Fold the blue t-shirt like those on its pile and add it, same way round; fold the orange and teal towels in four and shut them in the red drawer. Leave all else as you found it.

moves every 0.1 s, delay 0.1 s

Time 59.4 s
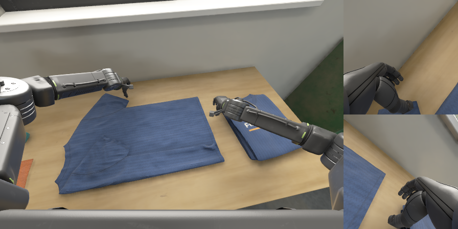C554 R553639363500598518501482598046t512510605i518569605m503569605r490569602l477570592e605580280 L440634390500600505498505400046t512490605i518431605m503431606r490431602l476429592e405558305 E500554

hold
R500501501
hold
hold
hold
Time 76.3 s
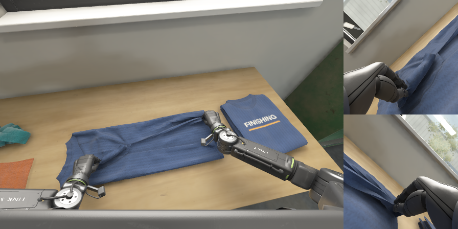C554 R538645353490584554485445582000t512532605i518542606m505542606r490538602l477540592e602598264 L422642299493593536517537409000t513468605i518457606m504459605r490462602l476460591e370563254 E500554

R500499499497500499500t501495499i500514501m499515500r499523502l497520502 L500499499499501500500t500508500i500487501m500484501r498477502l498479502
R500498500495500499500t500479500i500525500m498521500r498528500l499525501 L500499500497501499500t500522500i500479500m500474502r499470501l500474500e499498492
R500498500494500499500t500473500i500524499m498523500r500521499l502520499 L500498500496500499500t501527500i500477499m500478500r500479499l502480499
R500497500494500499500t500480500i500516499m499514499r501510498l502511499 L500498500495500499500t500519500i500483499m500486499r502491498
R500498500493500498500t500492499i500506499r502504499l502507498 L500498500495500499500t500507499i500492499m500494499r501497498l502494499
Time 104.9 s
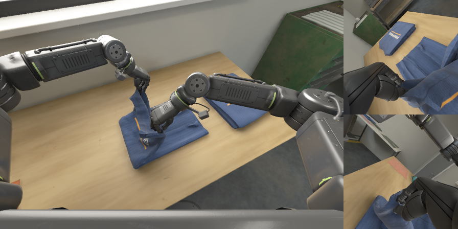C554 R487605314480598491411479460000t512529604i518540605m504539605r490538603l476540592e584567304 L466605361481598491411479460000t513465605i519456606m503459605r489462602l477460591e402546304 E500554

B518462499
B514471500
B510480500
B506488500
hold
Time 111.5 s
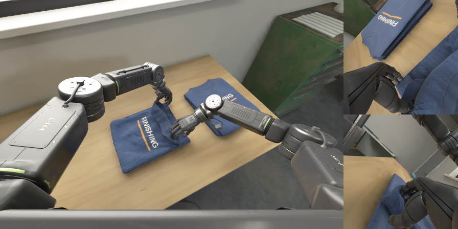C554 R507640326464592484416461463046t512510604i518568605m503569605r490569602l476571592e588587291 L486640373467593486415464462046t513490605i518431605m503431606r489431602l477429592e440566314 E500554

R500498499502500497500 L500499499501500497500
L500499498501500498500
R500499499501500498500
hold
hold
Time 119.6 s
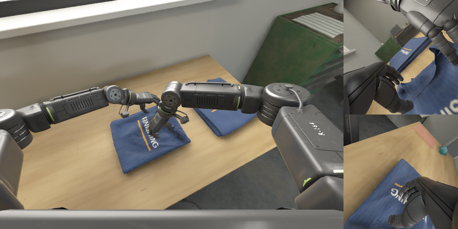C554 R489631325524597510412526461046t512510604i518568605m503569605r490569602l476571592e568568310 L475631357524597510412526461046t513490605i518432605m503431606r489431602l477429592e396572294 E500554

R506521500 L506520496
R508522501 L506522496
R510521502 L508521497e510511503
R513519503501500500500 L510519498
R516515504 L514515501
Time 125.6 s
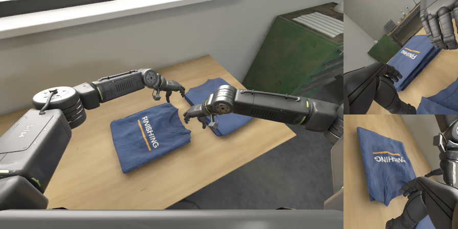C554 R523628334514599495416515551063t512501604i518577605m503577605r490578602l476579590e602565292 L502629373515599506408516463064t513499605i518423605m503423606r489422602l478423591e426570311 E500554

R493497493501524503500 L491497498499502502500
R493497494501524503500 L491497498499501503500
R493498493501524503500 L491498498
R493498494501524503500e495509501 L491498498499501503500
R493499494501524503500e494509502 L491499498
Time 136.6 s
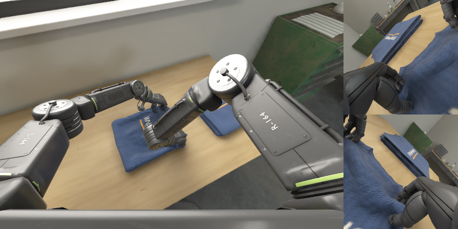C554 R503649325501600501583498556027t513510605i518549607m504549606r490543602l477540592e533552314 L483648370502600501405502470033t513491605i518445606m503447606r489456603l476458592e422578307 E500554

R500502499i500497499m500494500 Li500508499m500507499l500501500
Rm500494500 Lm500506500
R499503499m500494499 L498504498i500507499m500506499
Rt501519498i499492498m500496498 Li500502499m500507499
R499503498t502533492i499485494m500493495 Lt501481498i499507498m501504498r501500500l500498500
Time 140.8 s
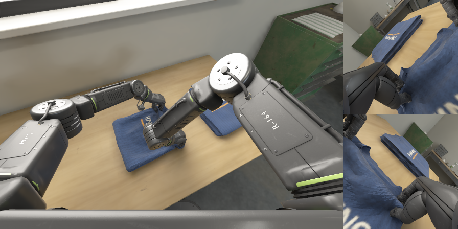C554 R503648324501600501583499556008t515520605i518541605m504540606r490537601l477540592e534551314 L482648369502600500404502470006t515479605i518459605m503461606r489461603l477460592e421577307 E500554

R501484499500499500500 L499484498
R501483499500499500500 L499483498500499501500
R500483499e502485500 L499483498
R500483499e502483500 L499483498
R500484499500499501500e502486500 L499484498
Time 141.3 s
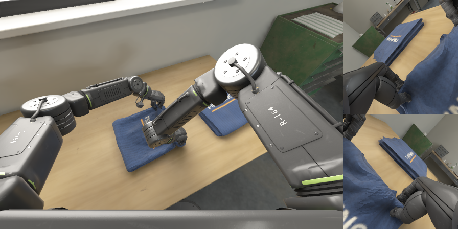C554 R503642324501600501582499557007t515521605i518541605m504540606r490537601l477540592e536546314 L482642369500600500405500470006t515479605i518459605m503461606r489461602l477460592e418573307 E500554

R500486499e503487500 L499486499
R501489499e503490500 L500489499
L501492499
L501496499500500501500
R501498499
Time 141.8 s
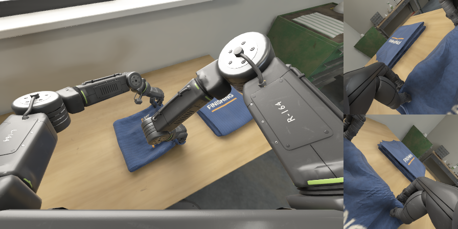C554 R502637324500600501582500558007t515521605i518541605m504540606r490537601l477540592e536541314 L481637369500600500405500470006t515479605i518459605m503461606r489461602l477460592e416570307 E500554

hold
hold
hold
hold
R500494498 L499493498500499500500
R499488498500499500500e500489499 L498486497500498500500
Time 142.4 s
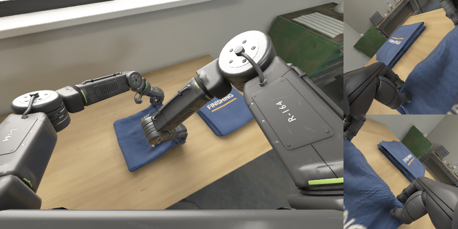C554 R502636324500600500582500558007t515521605i518541605m504540606r490537601l477540592e536540314 L481637369500600500405499470006t515479605i518459605m503461606r489461602l477460592e416570307 E500554

R497478497500498500500e500481498 L496477496500497500500
R496471496500497500500e499474496 L494470496500496500500
R497466497500496500500e500471495 L493465495500496500500
R498465498e502469494 L492463495500496500500
R499464499499496500500e506469494 L492462494500496500500
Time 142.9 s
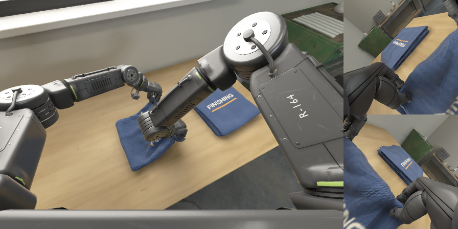C554 R501627323500600501580500561007t515521605i518541605m504540606r490537601l477540592e536533313 L479627367500600500406500465006t515479605i518459605m503461606r489461602l477460592e411565307 E500554

R500464499499496500500e507470493 L493462494500496500500
R501463499500495500500e509470492 L493462494500495500500
R501463499500494500500t502540481e509470491 L493462494500493500500
R502463500500492500500 L493462493500491500500
R504463502500491500500 L492462492500490500500e487477494
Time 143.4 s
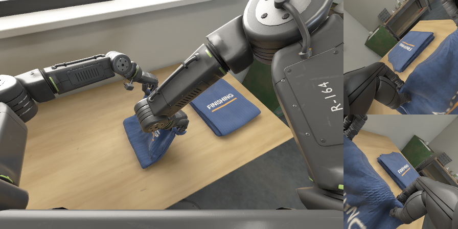C554 R501612323500600500575500566007t516521605i518541605m504540606r490537601l477540592e539520310 L476612366500600500409500459006t514479605i518459605m503461606r489461602l477460592e404557305 E500554

R506463503500490500500e516469487 L493463492500490500500e487476493
R507463504500489500500e516466484 L493463492500489500500m502512493
R509463505500489500500e520471484 L493463492500489500500
R510463506500489500500e527476487 L493462492499489500500t504460481
R511463507500488500500 L493463493499488500500
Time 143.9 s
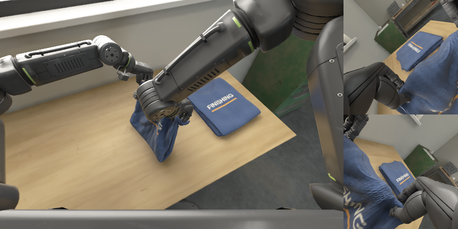C554 R503598325500600500565500576007t516521605i518542605m504539606r490537601l477540592e545508305 L472597363500600501416500446006t514479605i518459605m503460606r489461602l477460592e399547301 E500554

R512464508500488500500 L494464493499488500500
R512466509500486500500 L495466493500486500500
R513468509500486500500 L496468492500486501500
R513471511500485500500 L497470492500485501500
R514473512500485500500 L498472492500484500500
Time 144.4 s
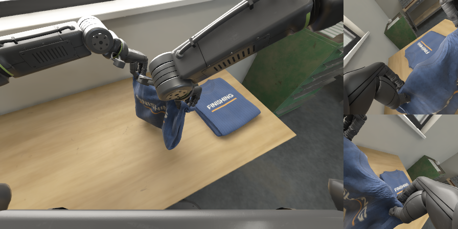C554 R507584329500600500550500586006t517521605i518542605m504539606r490536601l477540592e558500300 L470584361500600500427500432006t513479605i518459605m503460607r489461603l477460592e395540298 E500554

R515475514501484500500 L499474492500484500500
R515476515501484500500t500539481 L500476492500484500500
R515479516501484500500e531498487 L501479492500484501500
R515482517500484500500e529501489 L502482491500484501500
R514486516500484500500 L502486491500484500500
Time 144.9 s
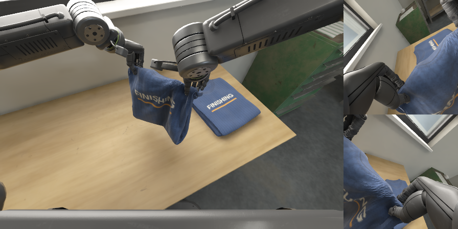C554 R513575335500600500530500595006t519522605i518542605m504539605r490536600l477540592e571498295 L469574358500600500444500417006t512478605i518459605m503460607r489461603l477460592e394534296 E500554

R513488516500484500500 L502488491500484500500
R513491515500485500500 L503491490500484500500
R512493515500485500500 L504493490500484500500e504489501
R511494515501485500500 L504494489500485500500
R511495515501484500500 L505495489500485500500
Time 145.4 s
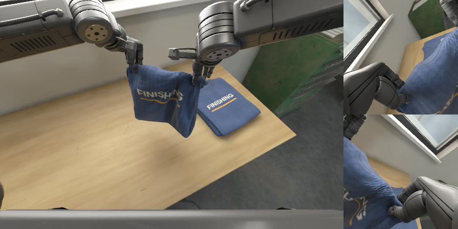C554 R518571342500600499509501600005t520522605i518542605m504538605r490536600l477540592e581500291 L470571355500600500463500407006t511478605i518459605m503460607r489460603l477460592e394530296 E500554

R510496515501484500500 L505495488500484500500t507460481e510485503
R509497515500485501500 L506496488500484501500e511482503
R508497513500487501500 L505497490500486501500e510479501
R506498510500490500500 L504498492500489501500r501502499e509483501
R504498506501493500500 Le506490501
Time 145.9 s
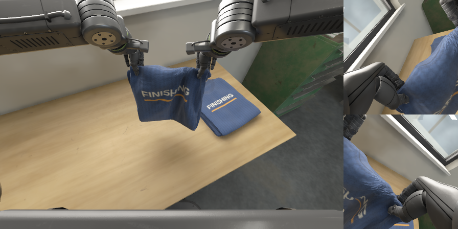C554 R521570348500600500488500599005t521522605i518542605m504538605r490535600l477540592e588504290 L472569351500600500483500401006t509478604i518459605m503459607r488460603l477460592e397524297 E500554

L501499496
hold
hold
hold
hold
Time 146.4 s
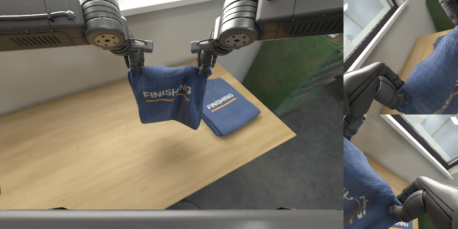C554 R522569349500600500484500599005t521522605i518542605m504538605r490535600l477540592e590506290 L472569350499600500487500401006t509478604i518459605m503459607r489460603l477460592e399521297 E500554

hold
R500499498
R499499498
hold
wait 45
B500496502
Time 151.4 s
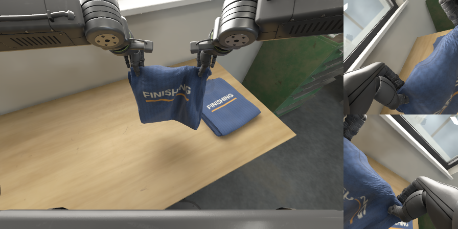C554 R521569349500600500484500599005t521522605i518542605m504538605r490535600l477540592e590505290 L472569350499600500487500401006t509478604i518459605m503459607r489460603l477460592e399521297 E500554

B500489506
B499481510
B499474514
L504498498500500500500 B499467517
B499461520
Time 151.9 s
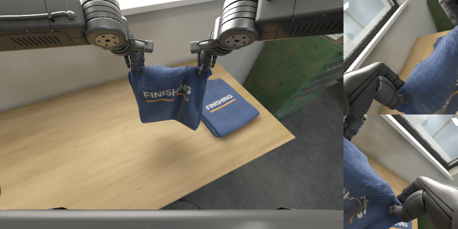C554 R522569349500600500484500599005t521522605i518542605m504538605r490535600l477540592e591506290 L473569350500600500487500401006t509478604i518459605m503459607r489460603l477460592e400521297 E500554

B499456523
B499451527
B499445530
B499441531
B499437533
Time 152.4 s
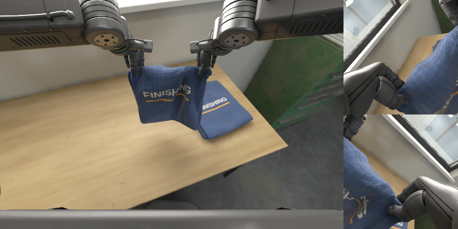C554 R522569349500600500484500599004t521523604i518542605m504538605r490535600l477540592e591505290 L473569350500600500487500401006t509478604i518460605m503459607r489460603l477460592e400522297 E500554

Rt497538481 B499434535
B499432536
B499431537
B499429538
B499429538
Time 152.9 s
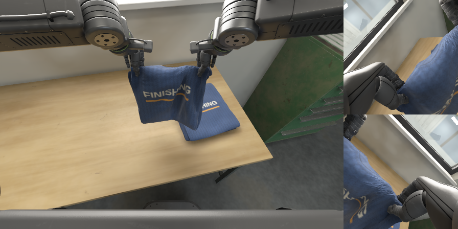C554 R521569349500600500484500599004t522523604i518542605m504537605r490535600l477540592e590505290 L472569350500600500487500401006t508478604i518460605m503459607r489460603l477460592e399522297 E500554

Lt509460481 B500430537
B500431536
B499433535
B499436534
B499440532
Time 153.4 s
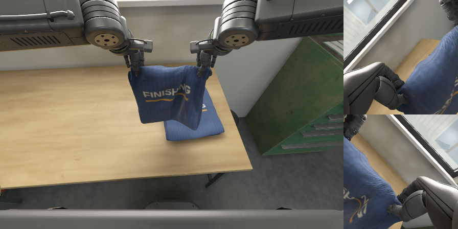C554 R521569349500600500484500599003t523523604i518542605m504537605r490535600l477540592e589505290 L472569350500600500487500401006t508478604i518460605m503459607r489459603l477460592e399522297 E500554

B499444530
B499449528
B499454525
B499459522
B499465518
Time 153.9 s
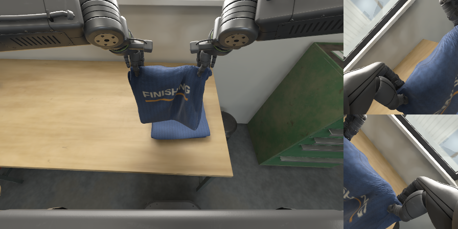C554 R521569349500600500484500599003t523524604i518542605m504537605r490535600l477540592e589506290 L472569350500600500487500401006t507478604i518460605m503459607r489459603l477460592e398522297 E500554

B499472515
B499479511
B499486507
B500494503
hold
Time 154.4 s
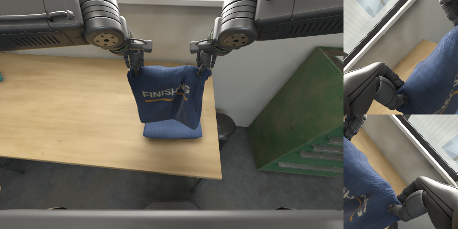C554 R521569349500600500484500599003t524524604i518542605m504536604r490535600l477540592e589505290 L472569350500600500487500401006t507478604i518460605m503459607r489459603l477460592e398522297 E500554

hold
hold
hold
hold
hold
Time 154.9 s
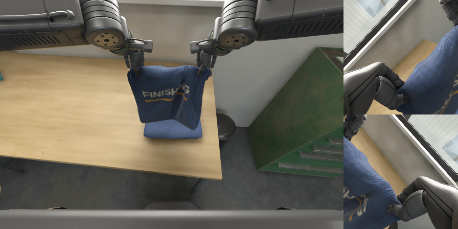C554 R522569349500600500484500599003t524524604i518542605m504536604r490535600l477540592e590505290 L473569350500600500487500401006t507478604i518460605m503459607r489459603l477460592e399522297 E500554

hold
hold
hold
hold
hold
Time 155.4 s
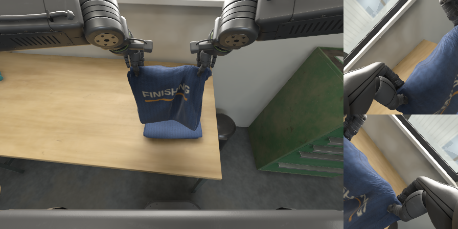C554 R521569349500600500484500599003t524524604i518542605m504536604r490535600l477540592e590505290 L472569350500600500487500401006t507478604i518460605m503459607r489459603l477460592e399522297 E500554

hold
hold
hold
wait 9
R501502496 L500502496
R502506493 L501506494e500497499
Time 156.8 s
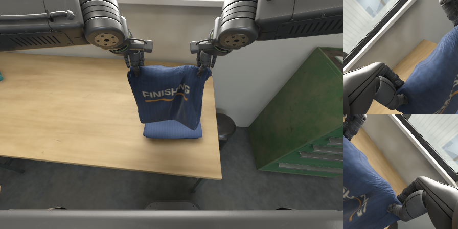C554 R521569349500600500484500599003t524524604i518542605m504536604r490535600l477540592e590505290 L472569350500600500487500401006t507478604i518460605m503459607r489459603l477460592e399522297 E500554

R503512490 L501512490e501494498
R504516487 L502516488e501496499
R505519486 L502519487e500501501
R506521486 L502521487e499505502
R506522487 L502522488500501500500
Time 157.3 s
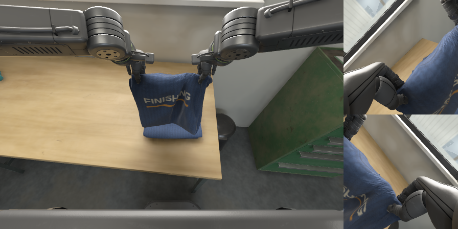C554 R523575345500600501484499599003t524524604i518542605m504536604r490535600l477540592e591507290 L473575346500600500487500401006t507478604i518460605m503459607r489459603l477460592e399521296 E500554

R505523489 L502523489
R504524492e506517507 L502524492
R504525496500501500500e506523510 L501525496
R503523502501501500500 L501524503501500500500
R502522508502501500500 L500522508502500500500
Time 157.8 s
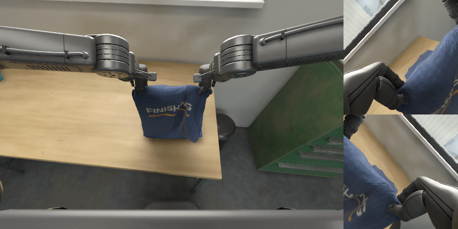C554 R524585342500600500484500599003t524524604i518542605m504537604r490535600l477540592e594512292 L474584343500600500486500401006t507478604i518460605m503459607r489459603l477460592e399524298 E500554

R501520513502500501500 L500520513
R500518516503500501500 L499519516502500500500
R500518517 L499518517502500500500
R500517518 L499517518503500500500
R500517519502500500500 L499517518
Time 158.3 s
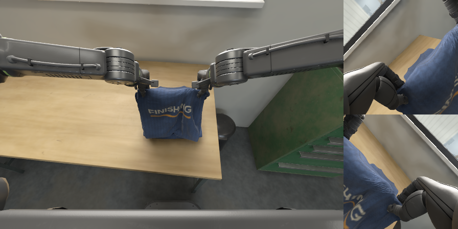C554 R525593348499600503484497599003t524524604i518542605m504537604r490535600l477540592e593519296 L474593349500600503486503401006t507478604i518460605m503459607r489459603l477460592e400529301 E500554

R501517519502500500500 L499517519502500499500
R501516519502500500500 L499517519502500499500
R501516520502500500500 L500516519
R500515520502500500500e496522510 L500515520502500500500
R501515520502500500500e496520509 L500514520502500500500
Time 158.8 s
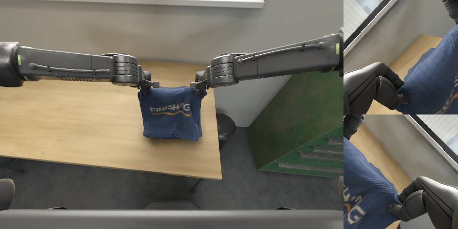C554 R525600356499600505484495599003t524524604i518542605m504537604r490535600l477540592e591524299 L474600357501600505486505401006t507478604i518460605m503459607r489459603l477460592e402534303 E500554

R501512517e496519508 L499513517
R501509514e495510506 L499510513
R500505508 L499506508
R500502504501500500500
L499500501501500500500
